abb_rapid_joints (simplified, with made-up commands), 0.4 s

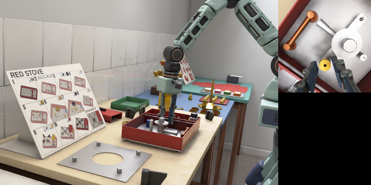R joints 7 38 31 113 -31 37 -101, 460 138 885, 0 0 -100, 57 82 1, 34. Torso joints 385. Base. Camera 110 1331 1236, 37 -91 -19, -92 -39 8
MoveAbsJ [7.3,38.2,30.9,112.8,-31.5,37.2,-101.1], v10, fine, tool0;
g_MoveTo 34.3;
Set_torso [385.1];
Set_base [0.0,0.0,0.0];

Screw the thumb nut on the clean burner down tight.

MoveAbsJ [7.2,38.4,30.8,112.8,-31.7,37.0,-101.0], v10, fine, tool0;
g_MoveTo 14.3;
Set_base [0.0,0.1,0.0];
